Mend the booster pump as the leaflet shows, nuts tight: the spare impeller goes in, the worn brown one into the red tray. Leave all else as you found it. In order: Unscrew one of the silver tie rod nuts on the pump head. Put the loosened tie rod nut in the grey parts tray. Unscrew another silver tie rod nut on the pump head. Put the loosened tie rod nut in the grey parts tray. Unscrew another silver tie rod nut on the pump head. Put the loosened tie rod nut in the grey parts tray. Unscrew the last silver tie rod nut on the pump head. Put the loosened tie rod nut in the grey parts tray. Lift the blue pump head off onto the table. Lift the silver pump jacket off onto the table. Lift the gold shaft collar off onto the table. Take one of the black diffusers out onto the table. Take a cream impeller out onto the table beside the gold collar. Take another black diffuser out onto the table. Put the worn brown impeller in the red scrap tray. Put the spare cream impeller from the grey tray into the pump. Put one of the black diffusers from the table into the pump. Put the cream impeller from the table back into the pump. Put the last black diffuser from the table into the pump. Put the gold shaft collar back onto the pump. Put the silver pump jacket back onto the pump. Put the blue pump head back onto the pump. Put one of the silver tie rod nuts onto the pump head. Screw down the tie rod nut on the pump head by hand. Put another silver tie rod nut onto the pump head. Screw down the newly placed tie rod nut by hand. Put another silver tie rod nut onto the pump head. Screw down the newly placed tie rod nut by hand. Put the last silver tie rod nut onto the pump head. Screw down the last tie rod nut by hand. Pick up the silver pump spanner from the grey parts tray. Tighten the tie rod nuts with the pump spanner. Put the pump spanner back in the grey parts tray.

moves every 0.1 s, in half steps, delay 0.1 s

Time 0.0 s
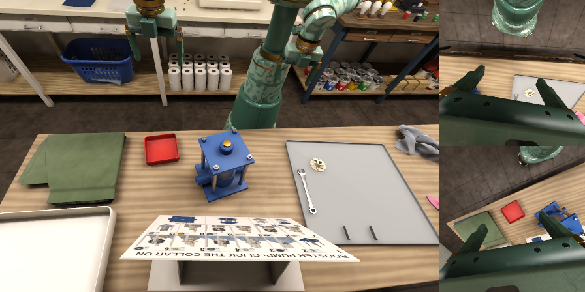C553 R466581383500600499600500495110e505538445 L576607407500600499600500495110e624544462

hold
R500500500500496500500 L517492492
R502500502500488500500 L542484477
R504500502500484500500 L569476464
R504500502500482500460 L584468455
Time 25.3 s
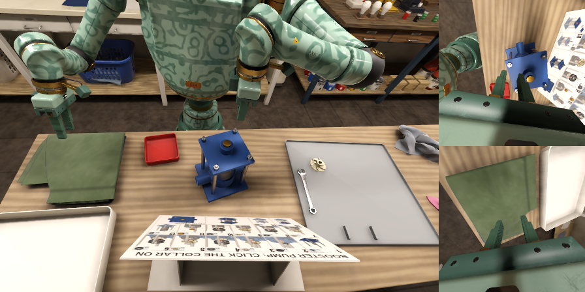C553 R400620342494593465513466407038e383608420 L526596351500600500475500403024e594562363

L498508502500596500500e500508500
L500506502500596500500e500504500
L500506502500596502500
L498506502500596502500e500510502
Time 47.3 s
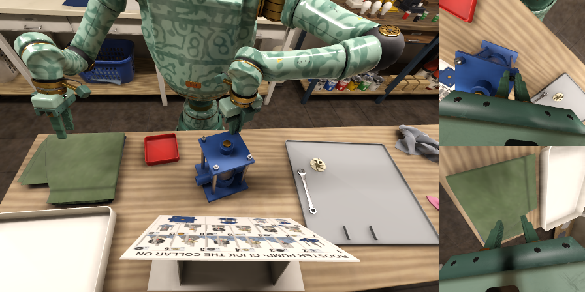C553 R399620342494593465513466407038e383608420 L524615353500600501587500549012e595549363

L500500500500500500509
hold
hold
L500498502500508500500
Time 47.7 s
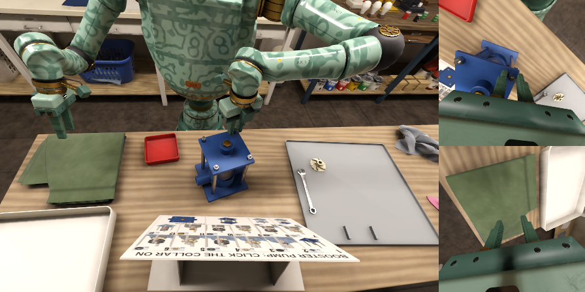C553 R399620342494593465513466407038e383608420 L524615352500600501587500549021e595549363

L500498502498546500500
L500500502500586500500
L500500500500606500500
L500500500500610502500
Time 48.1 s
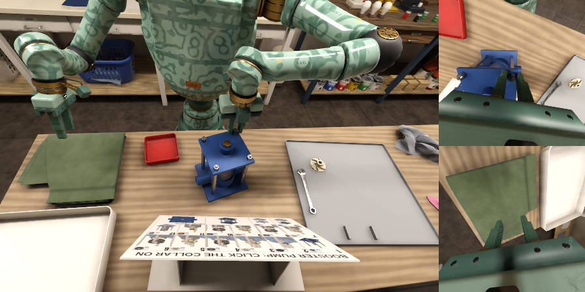C553 R400620342494593465513466407038e383608420 L524615352500600500600500499021e595551363

L500500500500610500500
L500500502500610500500
L500498500500610500500
L500500500500610502500e505526506
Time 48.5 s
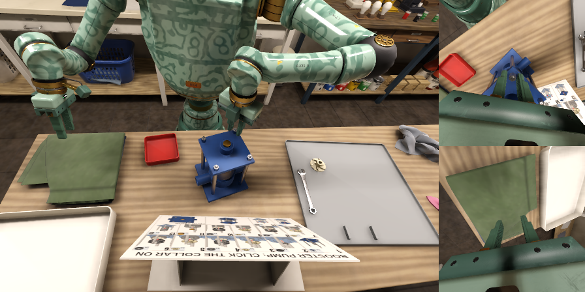C553 R399620342494593465513466407038e383608420 L524615352500600500569500427021e596555363

L500500500500610502500
L500500502500610500500
L500498500500610500500
L500500500500610500500
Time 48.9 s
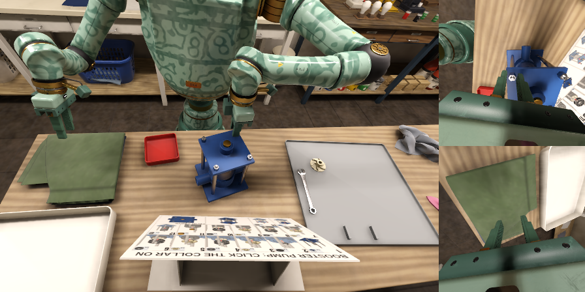C553 R399620342494593465513466407038e383608420 L524615352500600500495500400021e596560364

L500500500500610502500
L500500502500610502500e499528506
L500500502500610500500
L500500500498610500500
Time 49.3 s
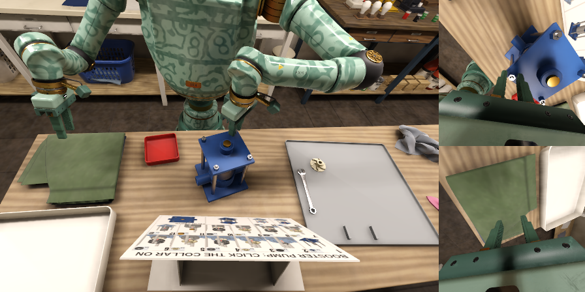C553 R400620342494593465513466407038e384608420 L524615352500600501425500434021e595565365

L500500500500610502500
L500500500500610502500
L500500500500610502500e494528505
L500498502500610500500
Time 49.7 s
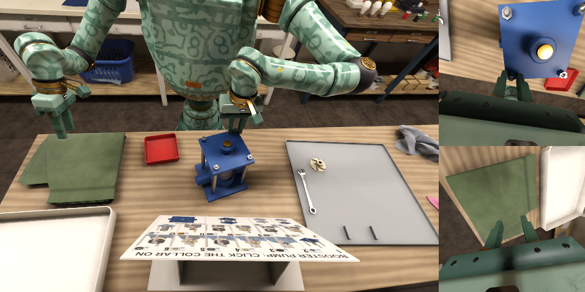C553 R400620342494593465513466407038e384608420 L524615352500600501400500509021e595570366

L500498502500610500500
L500500500500610502500
L500500500500610502500e493532509
L500500500500610502500
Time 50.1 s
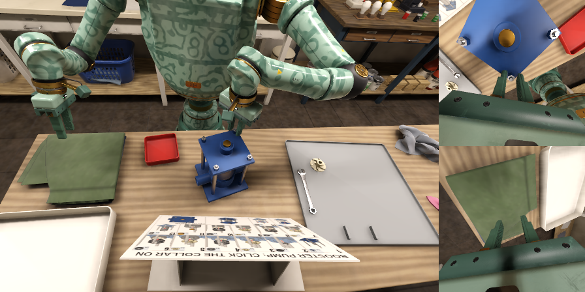C553 R399620342494593465513466407038e383608420 L524615352500600500438500578021e594575367

L500500502500610502500
L500500500498602500500
L500500500498564500500
L500500502500524500500
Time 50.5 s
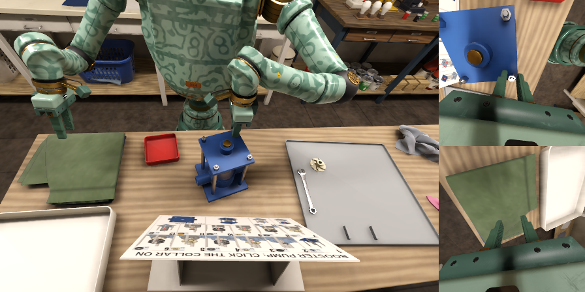C553 R399620342494593465513466407038e383608420 L524615352500600500500500600021e592580368

hold
L500498500500500500479
hold
hold
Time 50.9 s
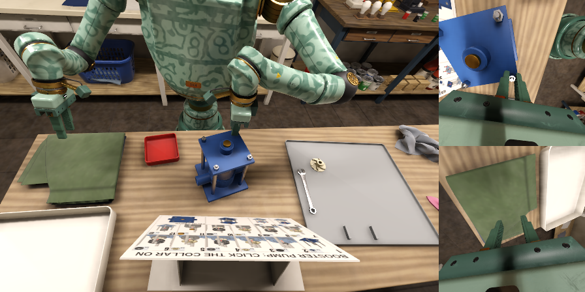C553 R400620342494593465513466407038e383608420 L524615352500600500502500600012e592580368

hold
L500500500500492500500
L500500502500454500500
L500500502500414500500e506482495
L500500502500394498500
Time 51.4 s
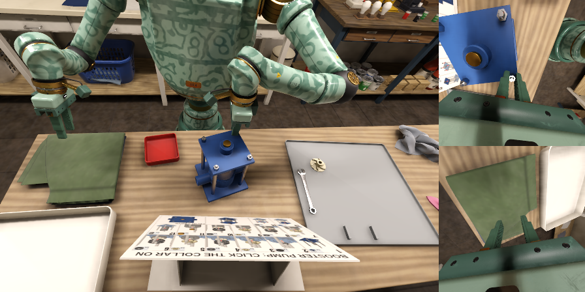C553 R400620342494593465513466407038e383608420 L524615352500600500480500598012e593578368

L500500502500390498500
L500500502500390498500
L500500502500390500500e506476495
L500498502500390500500
